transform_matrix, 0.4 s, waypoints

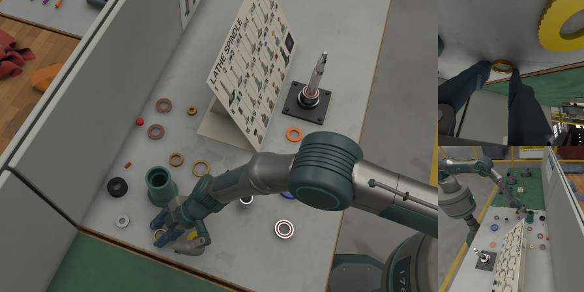R 755 -143 20, 58 31 -75, -35 93 11, 38. Base. Camera 589 121 1116, 1 -46 -89, -100 -2 1
matrix: -0.734 -0.353 0.581 0.755 -0.204 0.930 0.306 -0.143 -0.648 0.106 -0.754 0.020; gripper: 0.038
base: 0.000 0.000 0.000

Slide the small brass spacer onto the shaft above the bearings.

matrix: -0.744 -0.351 0.569 0.745 -0.198 0.929 0.314 -0.143 -0.638 0.120 -0.760 0.044; gripper: 0.031
